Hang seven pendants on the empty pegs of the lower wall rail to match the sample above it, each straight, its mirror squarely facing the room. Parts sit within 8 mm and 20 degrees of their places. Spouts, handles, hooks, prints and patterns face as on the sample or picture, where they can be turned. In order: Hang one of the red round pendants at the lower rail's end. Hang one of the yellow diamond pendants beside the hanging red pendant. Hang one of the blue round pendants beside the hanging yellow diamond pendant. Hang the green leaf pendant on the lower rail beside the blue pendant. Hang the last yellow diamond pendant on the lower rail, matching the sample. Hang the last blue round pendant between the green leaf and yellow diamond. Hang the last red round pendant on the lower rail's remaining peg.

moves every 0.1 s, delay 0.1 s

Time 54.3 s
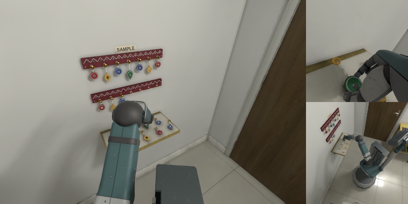C532 R486666439469591528555493583023t515520624i515572625m507543567e481567332 E414532

R492466495523507508500
R491468495525506510500m500500497
R490471496525505511500
R489474497526504512500
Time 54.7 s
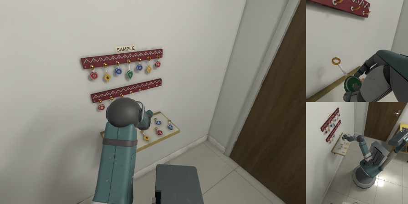C532 R483652438463572558564475572023t515520624i515571625m507543564e480560325 E414532

R488476498526503512500m500501499
R488479499526501513500
R488480500526500513500
R487482501526498513500
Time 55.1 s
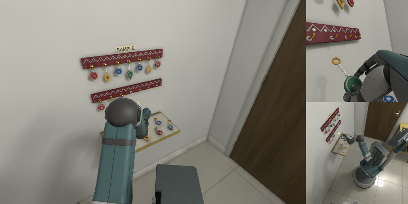C532 R478641438455540580572463559023t515520624i515571625m507544563e479561326 E414532

R487484503525497513500
R486486506525495514500
R486487508524494513500
R487490510522494511500
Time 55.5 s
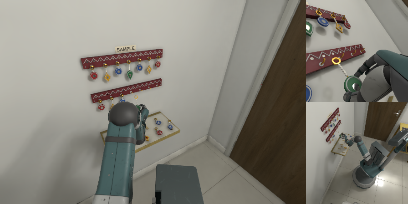C532 R472631440446497584577459548023t515520624i515571625m507544563e477573336 E414532

R489493511518494509500
R491497511513495507500
R493499509509496505500
R497500505
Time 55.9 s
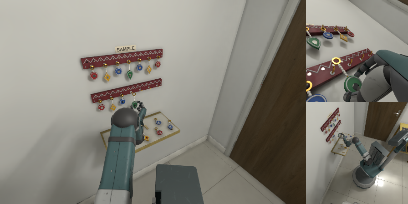C532 R468629444442476578579458545023t515520624i515571625m507544563e475581342 E414532

hold
hold
hold
R499500502
R497500505
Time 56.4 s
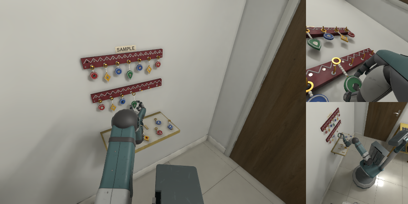C532 R467629444442474577579458545023t515520624i515571625m507544563e475584344 E414532

R495501508501499500500
R494502509
R494503511500499500500
R494504511
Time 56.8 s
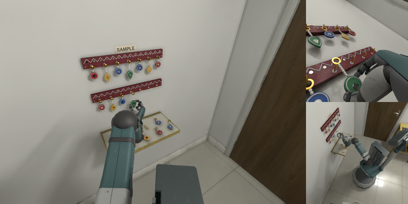C532 R466629447441473576578457545023t515520624i515571625m507544563e474586345 E414532

R494504511500499500500
R494505509
R496505506
R498504503t502513498m500501500
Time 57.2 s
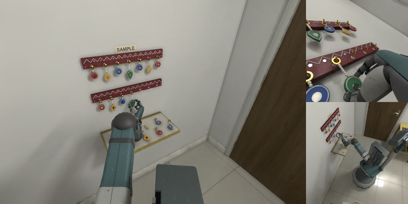C532 R463631452440473575578457546023t515520624i515571625m507544563e473590346 E414532

hold
hold
R500500500
hold
Rt501510498i501491498
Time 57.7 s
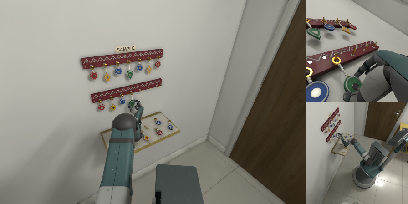C532 R462632452440473575577457546024t516520624i515571625m507545563e473591347 E414532

Rt500503500i500497500
Rt500499500i500501500
Rt500497500i500503500
Rt500495500i500505500
Rt500494500i500507500m500499505
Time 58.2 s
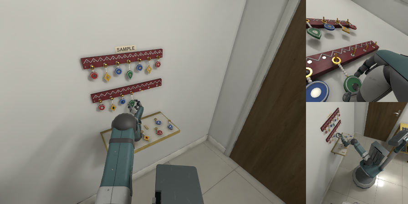C532 R462632452440473575577457546027t516518624i515574625m507545563e473591347 E414532

Rt500497500i500505500m500500506
Rm500500506
R501500499m500500506
R504500494498501499500
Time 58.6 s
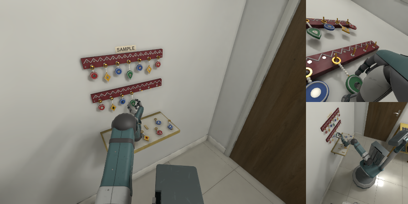C532 R462632452440473575577457546034t516513624i515580625m507545569e473591347 E414532

R507500487496502498500m500499504
R510499481493504496500
R512500478489505493500
R513501476484507490500t499500500
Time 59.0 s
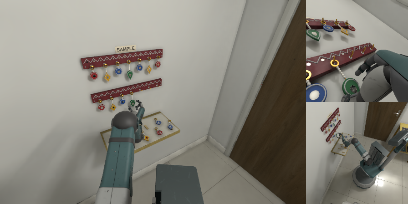C532 R465632448442479578578457546033t516514624i515580625m507544574e474585344 E414532

R514503474480507487500
R514504475478506486500
R514505476477505485500
R513506478477504485500
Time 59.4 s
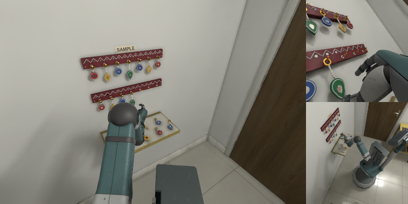C532 R472635437449514585574457551033t515513624i515580625m507544574e477565330 E414532

R513507478476503485500
R512508479476501486500
R513509480475500486500
R513511481475499486500
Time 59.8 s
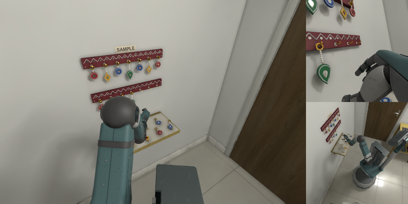C532 R477639429458547578568460561033t515513624i515580625m507544574e478556320 E414532

R514513481475497486500
R513515482475496487500
R514517482474495488500
R514521482474494489500
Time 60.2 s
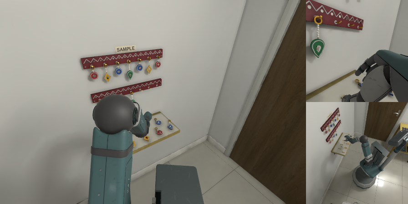C532 R484646420469580551558473577033t515513624i515580625m507544574e479549309 E414532

R513525483475493490500
R512529486478493492500
R510529489482494494500
R507526493488495496500
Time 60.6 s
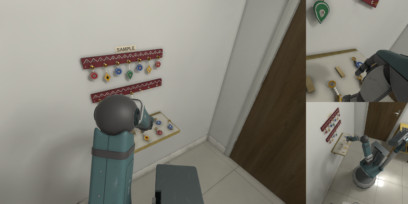C532 R489656413477595523548491587033t515513624i515580625m507544574e480550310 E414532

R503520496493497498500
R501512498
R501504499499500500500
R501500500
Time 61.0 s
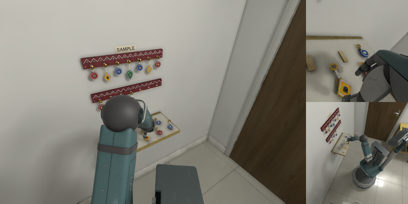C532 R490665410479597510544500590033t515513624i515580625m507544574e482553315 E414532

hold
R500501500
R498506501
R497512501500499500500
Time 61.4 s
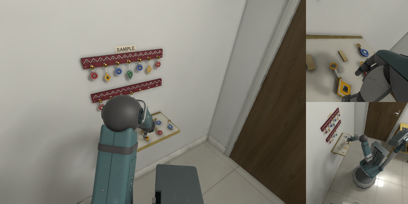C532 R491665410479597510544500590033t515513624i515580625m507544574e482553315 E414532

R496517502
R496519501
R497516501
R498511501
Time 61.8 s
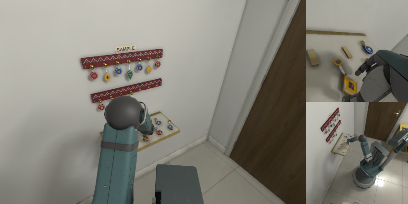C532 R489672410479597510543500590033t515513624i515580625m507544574e482556319 E414532

R499505501
hold
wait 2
Rt500505500i500495500
hold
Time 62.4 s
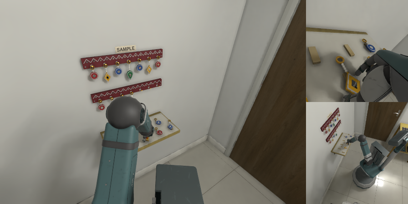C532 R489674411479597510543500590033t515514624i515580625m507544574e482557321 E414532

Rt500505500i500495500
Rt500504500i500495500
Rt500504500i500495500
Rt500504500i500495500
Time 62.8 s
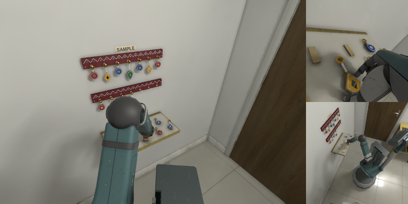C532 R489674411479597510543500590025t515519624i515574625m507544574e482557321 E414532

Rt500504500i500495500
Rt500504500i500495500
Rt500501500i500498500
Rt501506499i501494499m500500499
Rt501511498i501489497m500500497
Rt501513497i502487496
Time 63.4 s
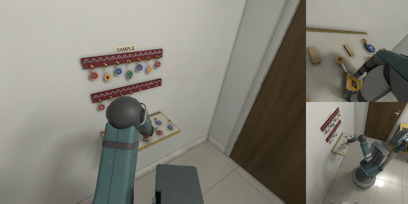C532 R489674411479597510543500590019t515522625i515569626m507544574e482557321 E414532

R500496500501500500500t501514497i502486496m500500497
R500489500502500500500m500500497
R499480503504501501500i501487497m500500497
R497471507508503502500t501514497m500500497
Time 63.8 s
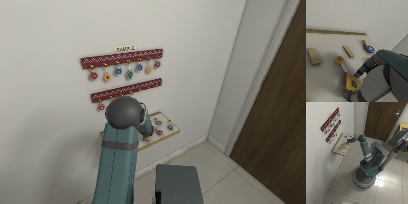C532 R489672411479597511543499590018t515523624i516568625m507544570e482556319 E414532

R494463513513504504500
R491459520518505505500m500500497
R489460527521506507500
R487464531523505509500m500500497
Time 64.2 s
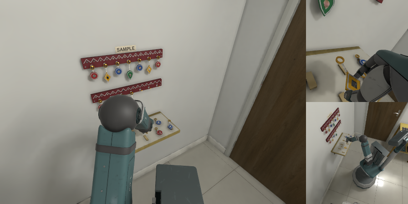C532 R486658417476593528548486586018t515523624i515568625m507544567e480552314 E414532

R487468531524504509500
R487473530524504510500
R489478526521503510500m500501498
R491482521518502508500
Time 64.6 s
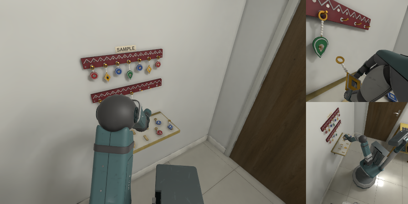C532 R481644430468575558557467575018t515523624i515568625m507544564e479553316 E414532

R494486515514501506500
R496490509510501505500
R498495504506500503500
hold
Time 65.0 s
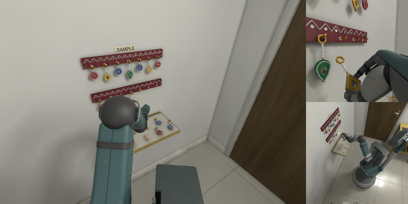C532 R478637437462558572562458566018t515523624i515568625m507545562e478556320 E414532

hold
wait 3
R501500500500500500500
hold
hold
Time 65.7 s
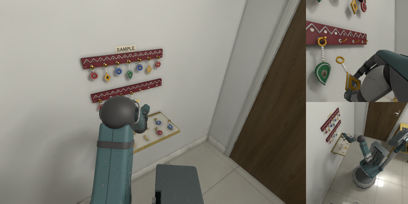C532 R478636438462556573563457565018t515523624i515568625m507545562e478556320 E414532

hold
B496500500
B484500500
B468500500
B454500500
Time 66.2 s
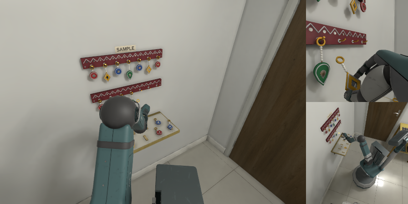C532 R478636438462556573562457565018t515523624i515568625m507545562e479557320 E414532

B446500499
B447500499
B456500499
B470500500
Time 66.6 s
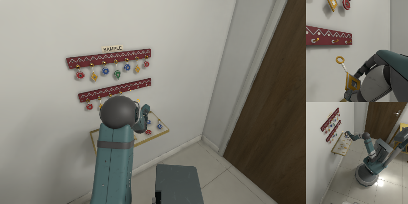C532 R478636438462556573563458565018t515523624i515568625m507545562e479556320 E414532

hold
hold
hold
hold
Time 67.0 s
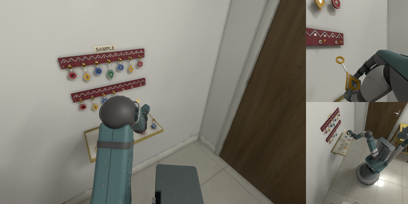C532 R478636438462556573563457565018t515523624i515568625m507545562e478556320 E414532

hold
hold
hold
R499498504504500502500t500514497
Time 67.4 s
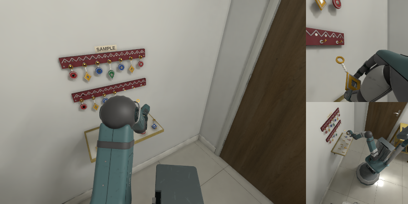C532 R478636438462556573563457565018t515523624i515568625m507545562e478556320 E414532

R498496508508500504500
R495495515513500507500
R494493520517500509500
R492492525521499511500
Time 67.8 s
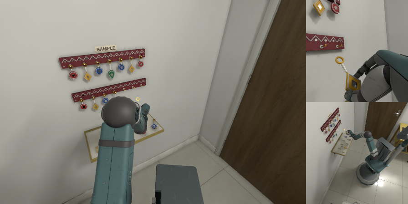C532 R477635441459547579565455561018t514523624i515568625m507545562e478559324 E414532

R491491529524497513500
R490492531525496514500
R490493532525495513500
R490495529522494511500
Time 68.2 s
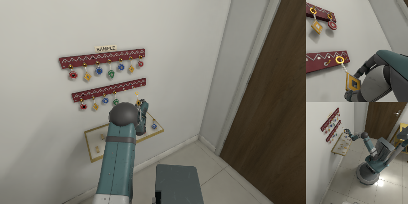C532 R473630453451513586572450548018t514523624i515568625m507545562e477573337 E414532

R490497526518494510500
R492498519514495507500
R495499513509497505500
R498500507505498502500
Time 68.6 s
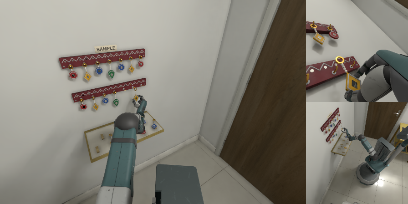C532 R468627463445483582576449541018t514523624i515568625m507545562e475591347 E414532

hold
R500500500500500500500
hold
hold
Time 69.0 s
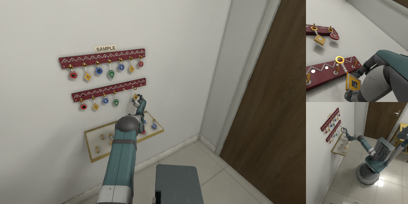C532 R467627465444479580576448539018t514523624i515568625m507545562e475595349 E414532

R500500502
R498501505501499501500
R496502508
R494503510
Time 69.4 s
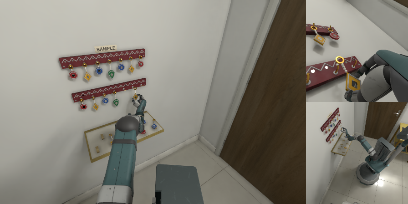C532 R467627466444478580576449540018t514523624i515568625m507545562e475596349 E414532

R493503511500499500500
R493504512
R494504512500499501500
R495505510
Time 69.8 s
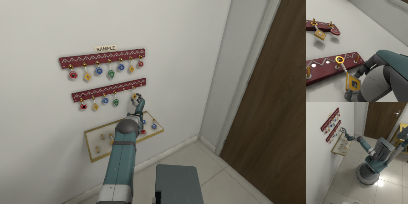C532 R464628470443478579576449541018t514523624i515568625m507545562e474601351 E414532

R496505506500499500500
R498504504
hold
hold
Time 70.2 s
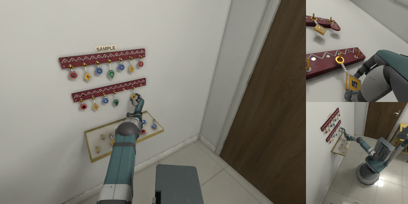C532 R462630474442477578575449542018t514523624i515568625m507545562e473606352 E414532

hold
Rt501507499i501493499
Rt501500500i500499500
Rt500498500i500502500
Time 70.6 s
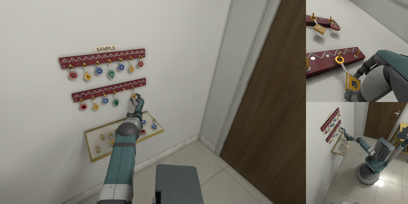C532 R462630474442477578575449541019t514523624i515569626m507545562e473606352 E414532

Rt500496500i500504500
Rt500490500i500511500m500499503
Rt500488500i500514500m500499507
Rt500491500i500510500m500498507
Rm500499507
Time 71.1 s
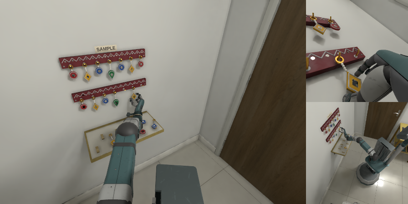C532 R462631474442477578575449542032t515514625i515579626m507544565e473606352 E414532

Rm499500505
Rt501500500m499501504
R502500496499501499500
R505500490497502498500
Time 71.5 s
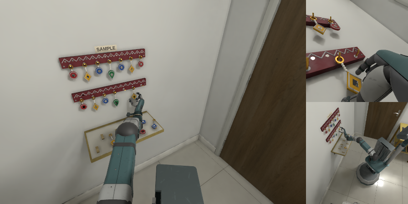C532 R462631474442477578575449542039t515510624i515583626m506543573e473606352 E414532

R509500484494503497500
R511500481489504495500
R512502480484505492500
R512503481479506490500
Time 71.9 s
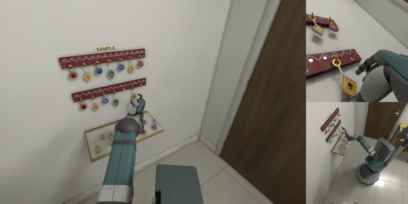C532 R466631468444487582575449543038t515510624i515584626m506544574e475596349 E414532

R512505483476505488500
R511506485475504487500
R510508487474503486500
R509510489473501486500
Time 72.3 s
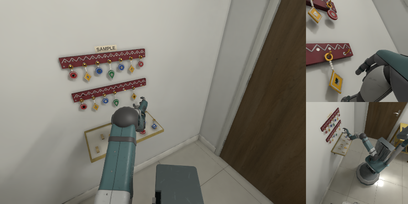C532 R472635461452527584569453555038t515510624i515584626m506544574e477574337 E414532

R509511490473500487500
R509513492473499488500
R510515493473497488500
R509518494473496488500
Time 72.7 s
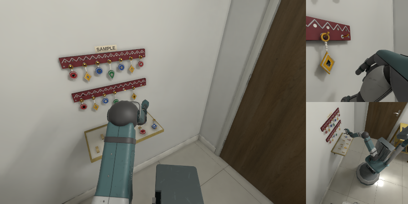C532 R475641457459559570563462568038t515510624i515584626m506544574e478567332 E414532

R509521495473495488500
R509525496473494489500
R508529497475493491500
R507531498478493493500
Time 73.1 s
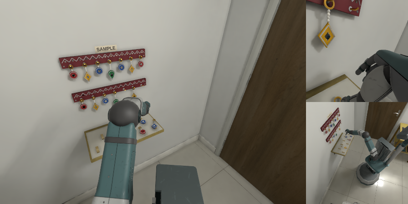C532 R479650454468586539552481583038t515510624i515584626m506544574e479567332 E414532

R505531498484495495500
R504526499490496497500
R502517500494498498500
R501508500
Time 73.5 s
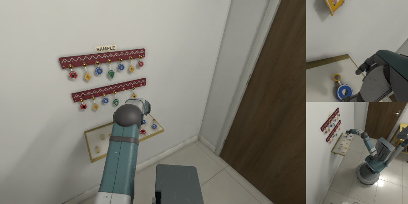C532 R482664452473595514544499590038t515510624i515584626m506544574e480576339 E414532

hold
hold
hold
hold
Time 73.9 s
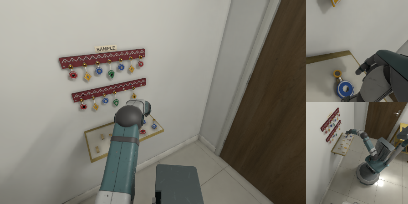C532 R482665452473596513544500590038t515510624i515584626m506544574e480576339 E414532

hold
R499499501
hold
R499500500500500500500
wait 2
R499506500
